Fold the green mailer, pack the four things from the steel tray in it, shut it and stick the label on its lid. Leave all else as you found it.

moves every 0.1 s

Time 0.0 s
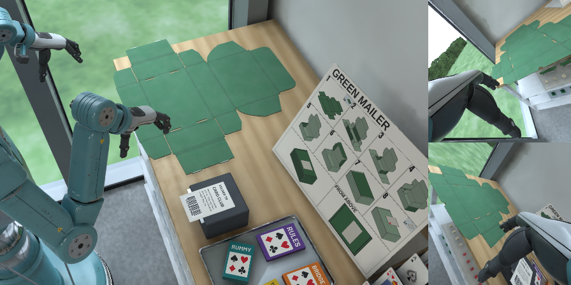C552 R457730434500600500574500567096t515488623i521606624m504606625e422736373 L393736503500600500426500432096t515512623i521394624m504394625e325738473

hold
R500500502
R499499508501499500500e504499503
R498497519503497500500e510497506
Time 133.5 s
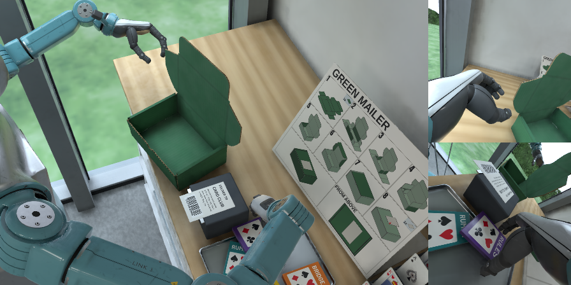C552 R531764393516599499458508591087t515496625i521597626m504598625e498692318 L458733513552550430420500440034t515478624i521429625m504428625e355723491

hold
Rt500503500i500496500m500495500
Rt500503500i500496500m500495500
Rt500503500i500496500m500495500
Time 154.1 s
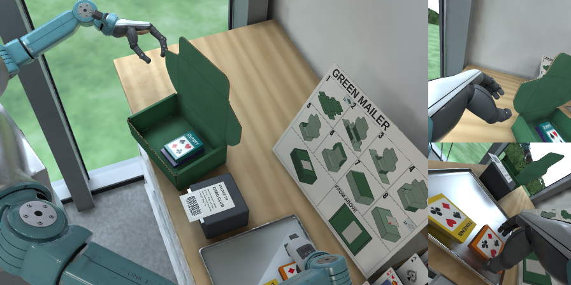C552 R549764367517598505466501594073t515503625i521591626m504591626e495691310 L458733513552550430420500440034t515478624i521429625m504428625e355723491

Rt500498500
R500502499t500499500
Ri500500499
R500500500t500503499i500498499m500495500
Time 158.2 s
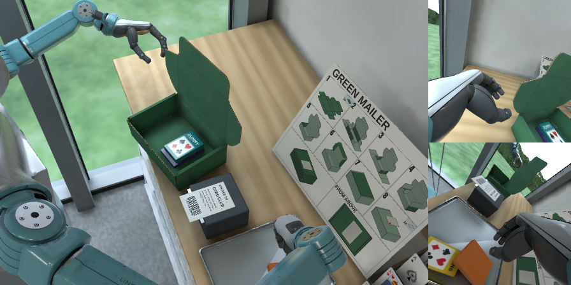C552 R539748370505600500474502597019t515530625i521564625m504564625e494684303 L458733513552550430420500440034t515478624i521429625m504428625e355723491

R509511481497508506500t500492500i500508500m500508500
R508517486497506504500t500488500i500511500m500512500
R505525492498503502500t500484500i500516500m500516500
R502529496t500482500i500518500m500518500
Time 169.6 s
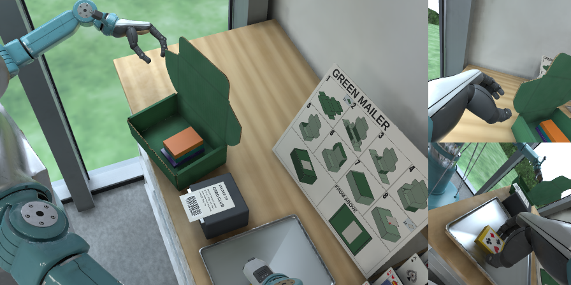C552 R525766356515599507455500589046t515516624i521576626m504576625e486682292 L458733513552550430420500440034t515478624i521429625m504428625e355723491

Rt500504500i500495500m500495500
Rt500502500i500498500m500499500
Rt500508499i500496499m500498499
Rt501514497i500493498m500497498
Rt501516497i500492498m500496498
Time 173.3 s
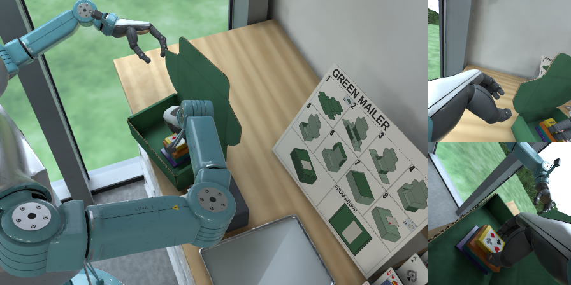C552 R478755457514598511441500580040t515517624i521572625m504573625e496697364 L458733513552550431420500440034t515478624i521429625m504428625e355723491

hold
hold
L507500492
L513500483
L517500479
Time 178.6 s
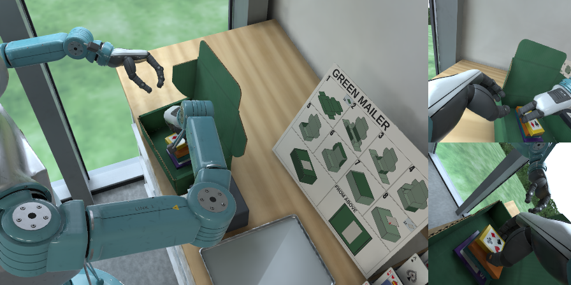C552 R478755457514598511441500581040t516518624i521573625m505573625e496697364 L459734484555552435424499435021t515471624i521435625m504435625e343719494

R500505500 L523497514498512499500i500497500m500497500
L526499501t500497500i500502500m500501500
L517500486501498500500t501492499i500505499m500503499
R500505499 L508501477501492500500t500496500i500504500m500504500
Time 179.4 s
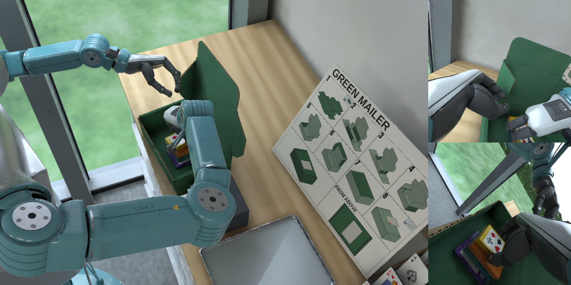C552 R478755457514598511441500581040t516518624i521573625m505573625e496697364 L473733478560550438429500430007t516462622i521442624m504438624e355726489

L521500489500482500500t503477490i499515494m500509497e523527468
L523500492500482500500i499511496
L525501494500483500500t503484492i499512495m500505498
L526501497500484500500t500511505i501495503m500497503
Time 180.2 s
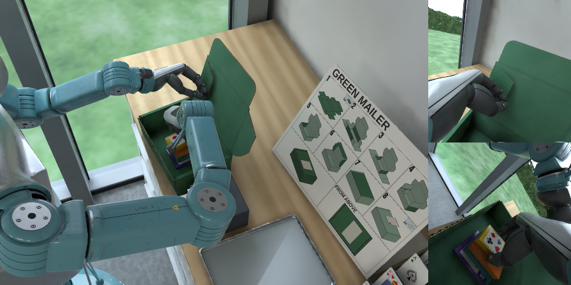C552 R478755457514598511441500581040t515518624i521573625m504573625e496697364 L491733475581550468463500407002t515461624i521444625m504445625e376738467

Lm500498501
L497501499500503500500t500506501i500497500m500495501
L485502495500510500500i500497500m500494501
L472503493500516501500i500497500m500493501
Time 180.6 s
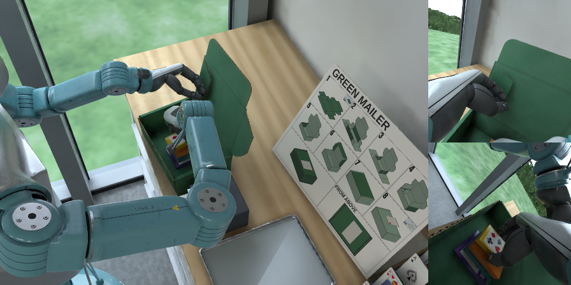C552 R478755457514598511441500581040t515518624i522573625m504573625e496697364 L489733474579550464459500409006t515464624i521443625m504443625e373738469

L464504494501518502500t500502500m500494501
L459505495502517504500i500498501m500499501
L455508495503517506500m500501500
L459507497503515505500e459476530
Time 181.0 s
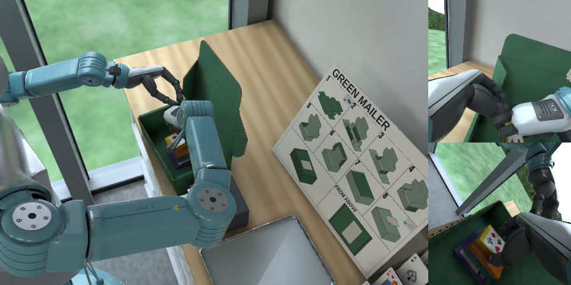C552 R478755457514598511441500581040t515518624i522573625m504573625e496697364 L472735471566555449439500421011t515466624i521440626m504439626e355732481

L476505499502509503500m500502499
L492502500
Lm500501500
hold
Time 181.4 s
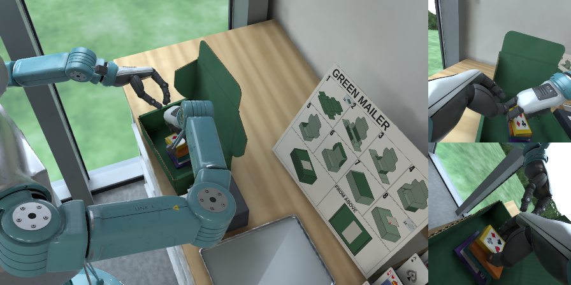C552 R478755457514598511441500581040t515518624i522573625m504573625e496697364 L465736471561557445433500426010t515466624i521440626m504441625e349728486

hold
hold
R500500500
hold
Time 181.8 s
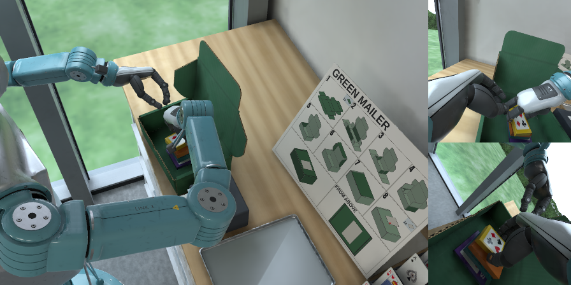C552 R478755457514598511441500581040t515518624i522573626m504573625e496697364 L465736471560557445433500426010t515466624i521440626m504441625e349728486

hold
hold
Rt502515498i499491498
R500500500
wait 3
Rt501510498i500494499m500497499
Rt500502500i500499500m500499500
Rt500499500i500501500m500501500
Rt500498500i500502500m500502500
Rt500498500i500502500m500502500
Rt500498500i500503500m500503500
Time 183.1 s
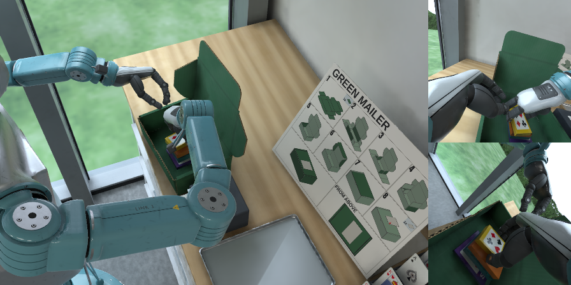C552 R478755457514598511441500580045t515515624i521575626m503575625e496697364 L465736471560557445433500426010t515466624i521440626m504441625e349728486

Rt500494500i500508500m500508500
Rt500489500i500513500m500513500
Ri500512500
Rm501507500
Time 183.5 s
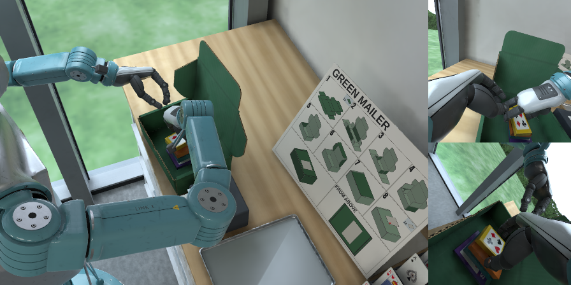C552 R478755457514598511441500580065t515507624i521587626m503586625e496697364 L465736471560557445433500426010t515466624i521440626m504441625e349728486

hold
hold
R500494499500502500500
R500477497500507500500
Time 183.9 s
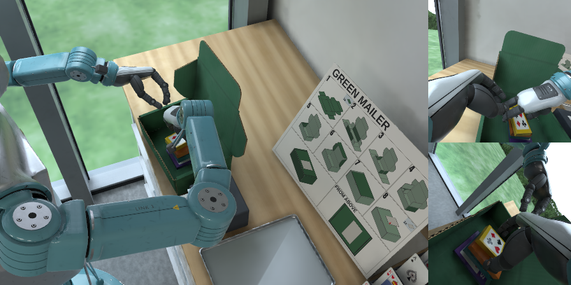C552 R478754457514598510441500581070t515504624i521589626m504589625e496697364 L465736471560557445433500426010t515466624i521440626m504441625e349728486

R500465493499513501500t500503500i500497500m500498500
R501466487498517505500t500506500i500498500
R504474480498519509500t500501500i500500499m500499500
R508484472497521513500t500505500i500496500m500495500
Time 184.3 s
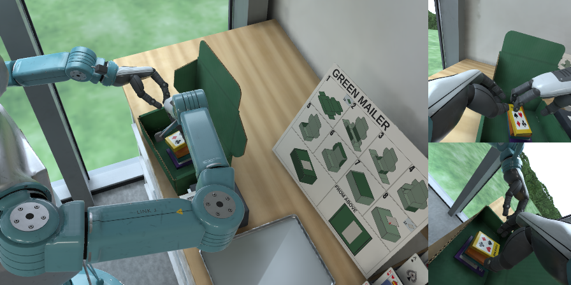C552 R479741451510599506461498592065t515508624i521587625m504587625e500691357 L465736471560557445433500426010t515466624i521440626m504441625e349728486

R509490467497522516500t500505500i500491500m500491500
R509494465497523517500t500505500i500494500m500493500
R509494465497523517500t500507500i500492500m500493500e503497459
R509494464497523517500t500510500i500495500m500495500
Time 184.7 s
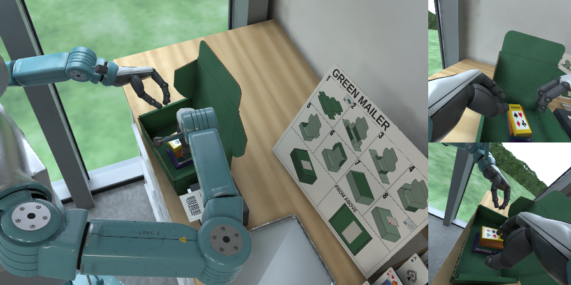C552 R482738437487599502495497600053t515512624i521580625m504579626e502690340 L465736471560557445433500426010t515466624i521440626m504441625e349728486

R511494466498522517500i500495500m500495500 L502501498503504501500t500499500i500502500m500501500
R515497472502521518500t500503500i500495500m500495500 L506502495510514502500t500495498i500505498m500502499
R518500478507521518500t500503500i500495500m500496500 L509503493517522503500t500499500i500502500m500501500
R519501480509521517500t500506499i500495499m500497499 L510503493519525503500t500496499i500503499m500502499
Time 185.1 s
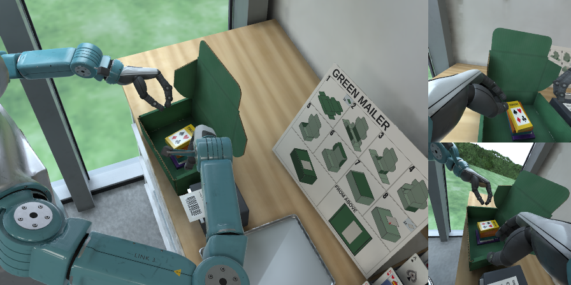C552 R487736425464592514527497596039t515520624i521574625m504573626e500691322 L467737469549566443421507440005t515463623i521444625m504442625e353723492

R519500479509521517500t499500500i500499500m500499500 L510504492519526503500t500503501i500499501m500501500
R519501479508521517500t500502500i500498500m500498500 L510504491519526503500t500501500i500501500
R519501480508520517500t500499500i500501500m499500500 L511504490519526503500t501493498i500506498m500502499
R520501481509520517500 L512505489519526503500t500497501i500504500m500503501
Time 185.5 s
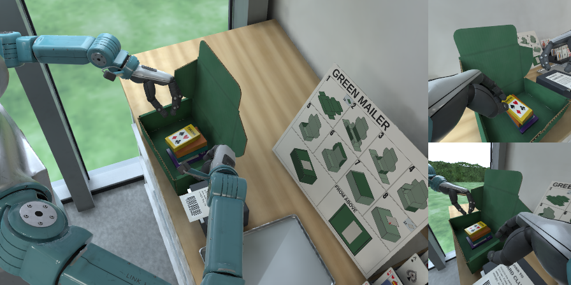C552 R494735417450578538556496583034t515522624i521571625m504571625e494690307 L471740465525583450404515477004t515463624i521445625m504443625e364714498

R523501482510521516500i500501500m500501500 L513508487519526502500i500504501m500504501
R527501486510521514500 L515511485518525501500t499499501i500502501
R532501491511521512500 L516515484517522499500t500496500m500502500
R537500499511522510500 L516518484514519498500t501486495i499510496m500505497
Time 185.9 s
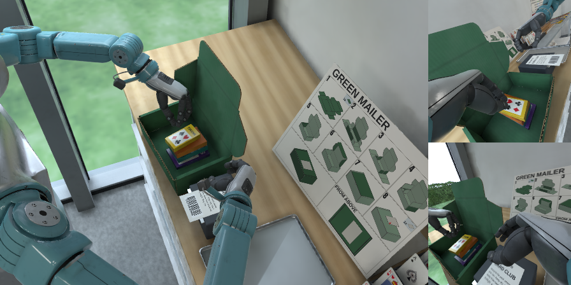C552 R506735412451560564579499561035t515522624i521572625m504572625e490689299 L476745460509594468402514516000t515460625i521448626m504447626e379710496

R539499509510519507500 L513520487510514498500t503475489i498517492m500509495
R534497523506510504500e511509522 L508519493505507499500t504468483i498523488m501511494
R526497527e513506526 L502516498
R514497518 L500509501i496521489m501508496
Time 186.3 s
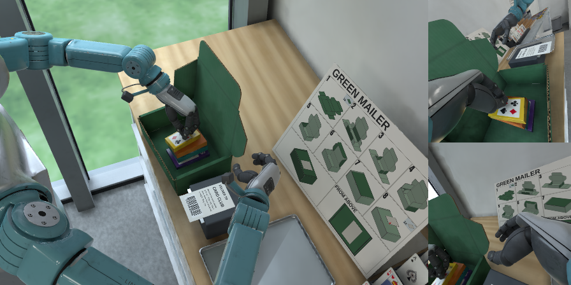C552 R520733420459550577588500547035t515522624i521572625m504572625e493692306 L480752456507597476406514530000t514454623i522450625m505452622e385711493

Lt505473485
hold
hold
hold
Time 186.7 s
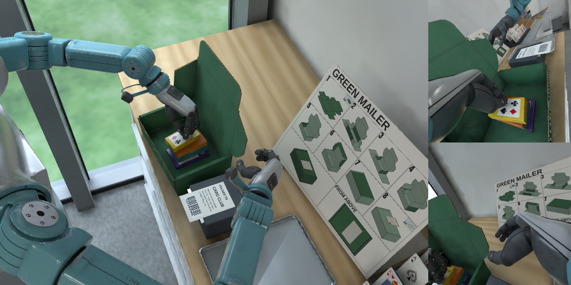C552 R521733421460550577589500546035t515522624i521572625m504572625e493693308 L480752456508597476406515530000t514454623i521450625m505453622e385711493

hold
R502501500
R503501500
hold
hold
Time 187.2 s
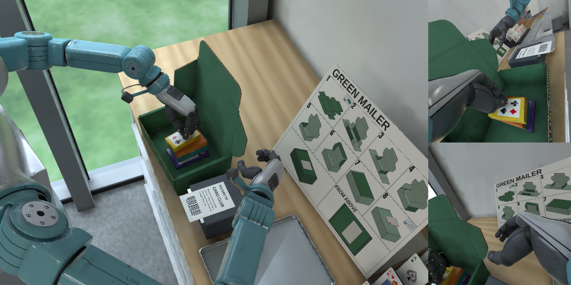C552 R521733421460550577589500546035t515522624i521572625m504572625e494693308 L480752456508597476406515530000t514454623i521450625m505453622e385711493

R492501513
R484501522
R479500514
R477500498500500500500
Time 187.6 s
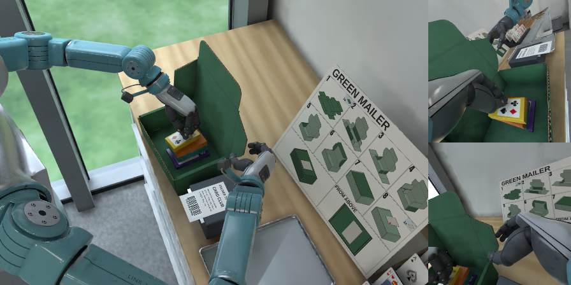C552 R515734427459550576588500547035t515522624i521572625m504572625e493697310 L480752456508597476406515530000t514454623i521450625m505453622e385711493

R475500491
R474501493
R473501498500501500500t500504500i500497500m500499500
R473501503500503500500t501509498i500493499m500497499
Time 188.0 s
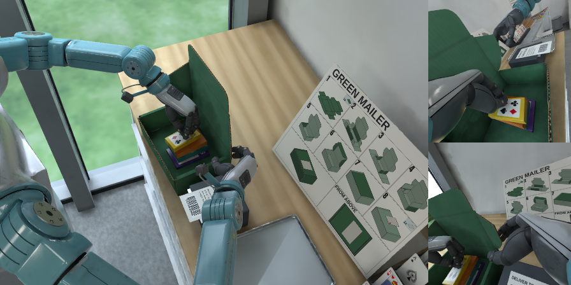C552 R505734423460550577589500546035t515523624i521574625m504572625e488703305 L480752456508597476406515530000t514454623i521450625m505453622e385711493

R474501510500506500500t502519495i500486497m500493498
R477500517500510500500t502520494i500485496m500493497
R483499523500513500500t501509498i500491498m500497499
R487499526501514500500t500499501i500497500m500502501
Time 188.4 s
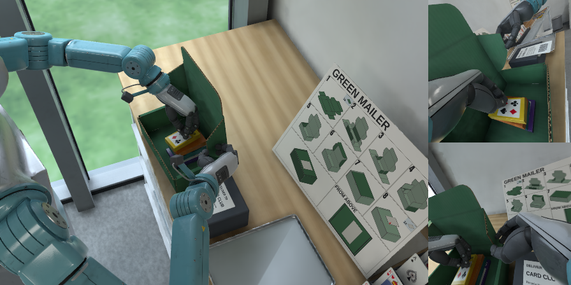C552 R498734427470551581594500535016t517535621i520567624m504566623e481717310 L480752457508597476406515530000t514454623i521450625m505453622e385711493

R492501527500515500500t499497502i500498501m500500502e483538538
R496501527500517500500t499498501i500499501m500498501e482533542
R500501527500517500500t500503500i500498500m500496500e481530546
R501500494500495500500t500506498i500496499m500495499e505492489 L501501501500500500500
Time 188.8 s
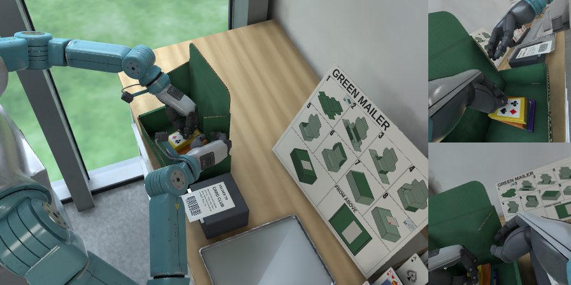C552 R496733438490550586599500512013t516535622i520561624m504565625e473732326 L480752457508597476406515530000t514454623i521450625m505453622e385711493

R500501484t500507498i500496499m500496499
Rt500506498i500496499m500496499 L501501499
Rt500505499i500497500
Rt501505499i500496499m500497499
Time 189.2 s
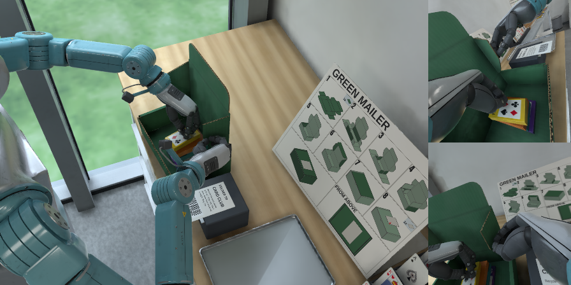C552 R496733435484550585598500519000t516543620i520556623m504560623e476727318 L481751457508597477406515530000t514454623i521450625m505452623e385711493

Rt501505499i500496499m500497500
R500500502500501500500t501506498i500495498m500496499
R499500516499509500500t501507498i500494499 L497505501
R499500532499518500500t499489504i501507503m500503502 L495509502499499501500
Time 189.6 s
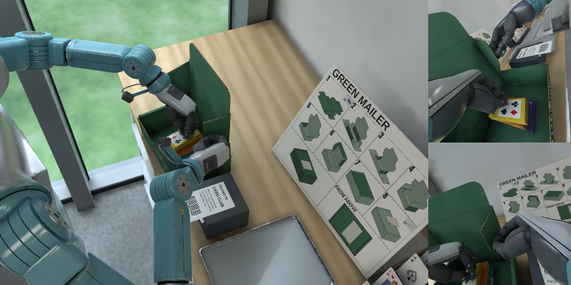C552 R496733437488550586599500514000t516545620i521555623m504556623e475730323 L480751456508597477406515530000t514454623i521450625m505452623e385711493

R502501536500521500500t499492505i501503503m500500503 L495509502499499502500
R506500531500519500500t499492503m500502502e481516554
R512501525500517500500t501510497i500494498m500497499e487507546
R515500523500515500500t499500500i500498500m500499500e490503540 L497509501
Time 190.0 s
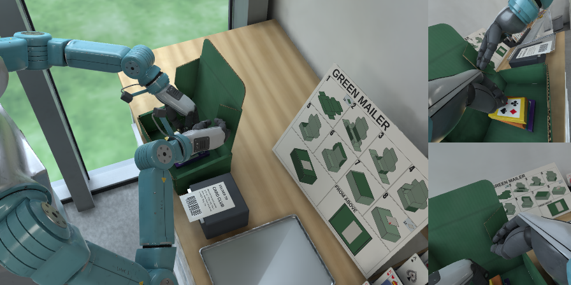C552 R499733450512550586599500486003t515539624i521556625m504557625e467738345 L480752457508597476406515530000t514453622i521450625m505452622e384711493

R511500515500510500500t500499501e493500527
R505500507
R502501502500501500500
R500501501t500497500i500502500m500504502
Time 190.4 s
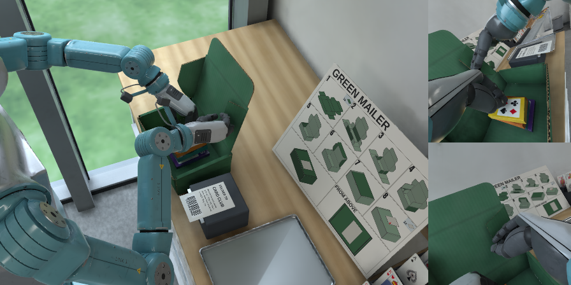C552 R502733454520550584597500477002t515538625i521556625m504555624e465738352 L480752457508597476406515530000t514453622i521450625m505452622e384711493

R493501495500494500500i500503500m500505502
R483501486500487500500t500499500i500502500
R476503477498483500500t500498500i500502500m500506501e510498459
R473504472497482500500m500503500e512494455
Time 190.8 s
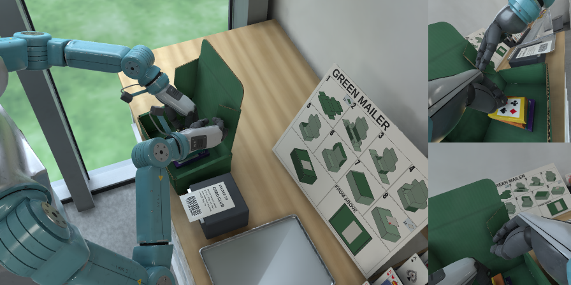C552 R496733448508551586600500491008t515536624i521557625m504560626e466738342 L480752457508597476406515529000t514453622i521450625m505452622e384711493

R472506468495482500500i500502500m500500499e512490452
R472507465493484500500i500502501e510486452
R480506474494489501500e507488467
R491503489
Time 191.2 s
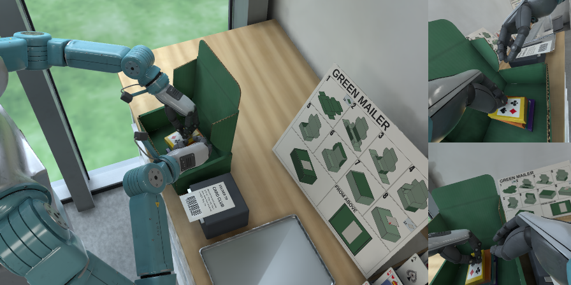C552 R484736435490557581599500512011t515535624i521560626m504560625e470734325 L480752457508597476406515529000t514453622i521450625m505452622e384711493

R498501498499498500500i500499500
hold
hold
hold
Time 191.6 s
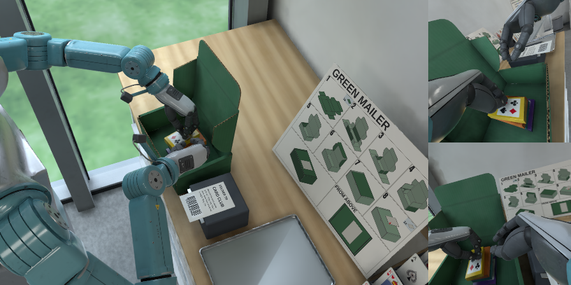C552 R484736435489558581599500514010t515535624i521559626m504560625e470733324 L480752457508597476406515529000t514453622i521450625m505452622e384711493

hold
hold
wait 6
R508501489500492500500t500497500i500503500m500503500 L495486499498496502500
R515501477500484500500m500502500 L493464497495492502500t505474486
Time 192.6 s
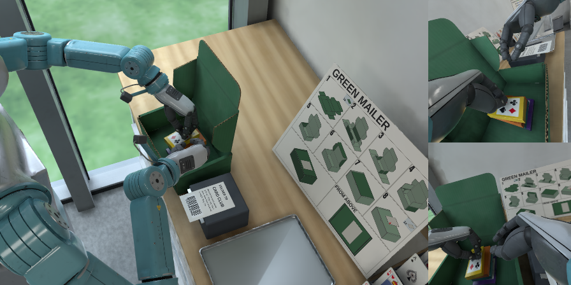C552 R484736435488558581599500515010t515534624i521559626m504560625e472731321 L479752457507597476405514529000t514453622i521450625m505452623e383711493

R518500470500481501500t500492500i500508500m500507500 L497448497493489500500t504482491i498515492m500503498
R517500471500481501500t500498500i500502500m500502500 L500449499492488499500t502496498i499505497m500498500
R518499476500480500500t500494500i500506500m500506500 L503449503492486498500t501512502i499491501m499490502
R520499480500481500500t500499500i500501500m500502500 L504450505491486498500t500509502i498495500m499494502
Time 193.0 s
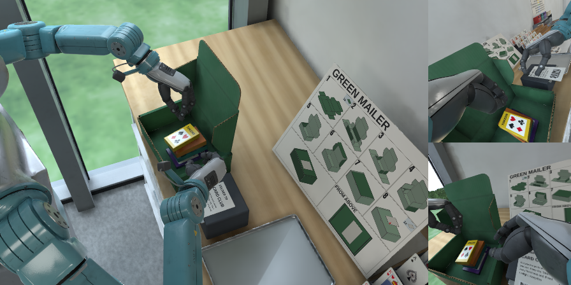C552 R491737422463558572589500545021t515529624i521565626m504565625e482710303 L479729456513593467402517508000t515455622i522447625m505449623e382706497

R523497487500485500500t500493500i500507500m500507500 L504454505492487498500t500513502i500492500m500490502
R524497494499488500500t500489500i500511500m500511500 L504459504493488498500t500513501i500489500m500489501e503486506
R525496500499490500500t500496500i500504500m500503500 L504461503493489498500t500505500i500495500m500495500
R527496505499490499500t500494500i500505500m500505500 L504462503493490498500t500507500i499493500m500493500
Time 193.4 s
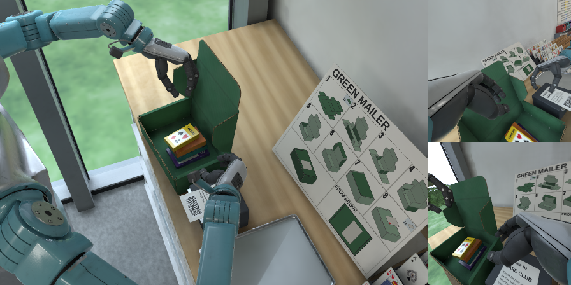C552 R499736418451559565580500560037t515521624i521573626m504573625e490695303 L480712457522589460402519491015t515468624i522438625m504438625e383700500

R526496508499490499500t500499500i500499500m500499500 L504462503493489498500t500501500i499500500m500499500
R525495511498489499500t500494500i500506500m500506500 L508464508493489497500t500506500i500494500m500494500
R524495514498487499500t500499500i500500499m500501500 L513467515492488496500t500510500i500490500m500490500
R517495520499486499500t500495500i500506500m500506500 L520477524491489496500
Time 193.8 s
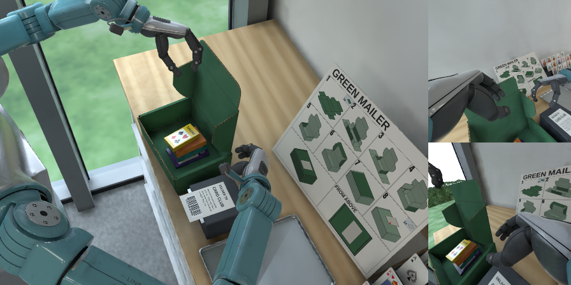C552 R511733422442561553568501573045t515517624i521577626m504577625e494698313 L484694461533583455407521470027t515474624i521432625m504432625e386696500

R508497524500487499500t500491500i500509500m500509500 L527487531492491494500m500494500
R497498528500487499500t500485500i500515500m500515500 L531495536492492493500
R489499530500487499500t500482500i500517500m500517500 L531498537492492493500
R490500522500491500500t501484500i500518500m500518500 L522500526495495495500
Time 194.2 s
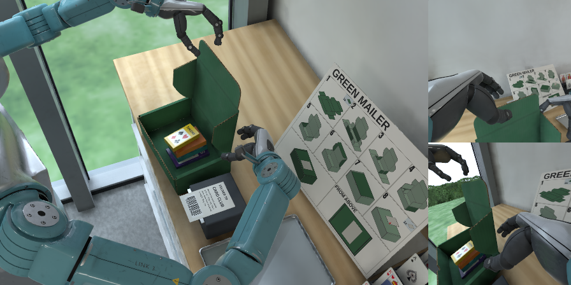C552 R511732433433562541552500585071t515504625i521590626m504590626e497702329 L497690475546573450413524456040t515480624i521426625m504426625e390696498

R496500509500497500500t501486499m500513500 L509501511
Ri500507499
hold
hold
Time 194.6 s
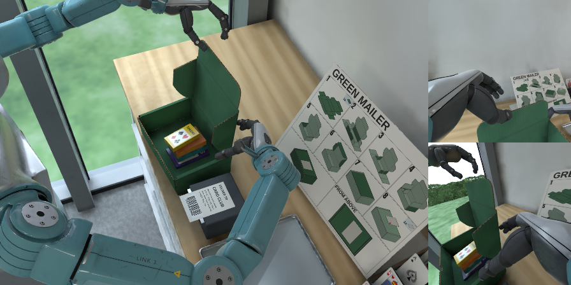C552 R510732435432562539550500587096t515490624i522603625m504603626e497702332 L499690477548572449415525455040t515481624i521426625m504426625e391696497

R500501500
hold
hold
R500501500
hold
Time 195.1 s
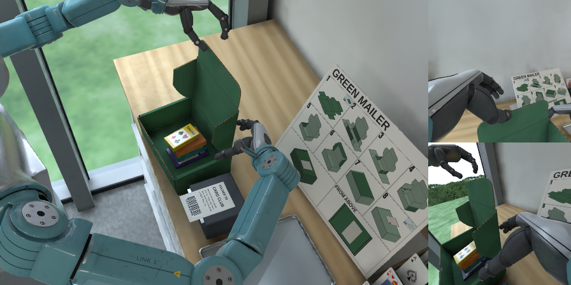C552 R510732435432562539550500587096t515490624i522603625m504603626e497702332 L499690478548572450415525455040t515481624i521426625m504426625e391696497

hold
hold
R500500506500494500500 L500508497499500503500t501499500
R499500512500488500500 L500517495498500505500t501493499i500504499m500502499
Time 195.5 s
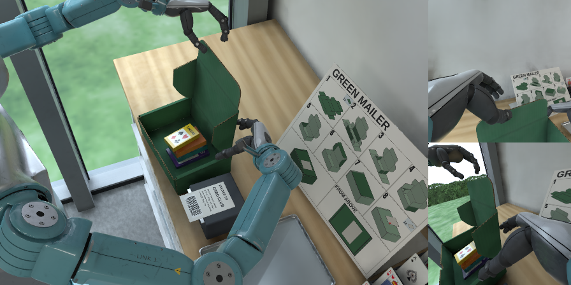C552 R510733436430562537547500588096t515490624i522603625m504603626e497703334 L499691477547572449414524454040t515480624i521426625m504426625e391697497

R496500516500489500500 L500524496t500498500i500502500m500502500
R494500514500494500500 L499524498499500501500t500496500i500504500m500505500
R495500508 L498515498t500497501i500503501e494506501
Li500504500m500505500
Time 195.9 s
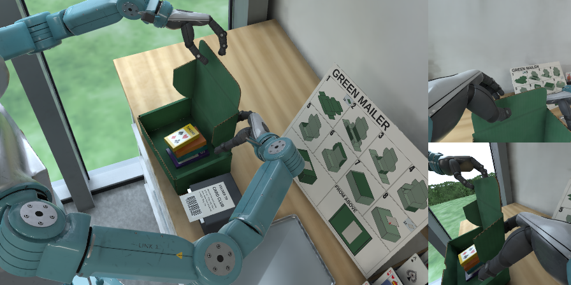C552 R508733441427561529537500593096t516490624i522603625m504603626e498703343 L499700476545573448414521454030t515475624i521430625m504430625e390700496

R500500500 Lt500494499i500504499m500502499
R500500500 L500500500t501484495i500511497m500506498
Lt500496500i500504500m500504500
Lm500503501
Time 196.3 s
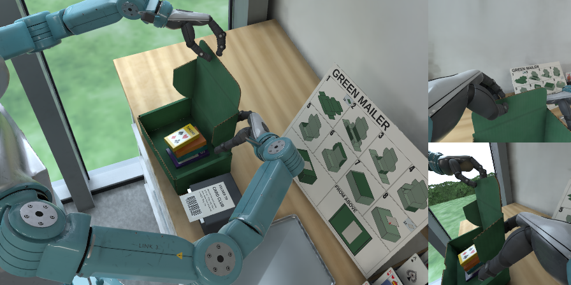C552 R508732441427561529538500593096t516490624i522603625m504603626e498703343 L499700476545573448414521454014t516466623i521437624m504436624e389700497

Lt499504503i500499502m500502502
Lt500499501i500503501m500504501
Lt500496500i500504500m500505500
Lt500494500i500506500m500506500
Lt500495500i500506500m500506500
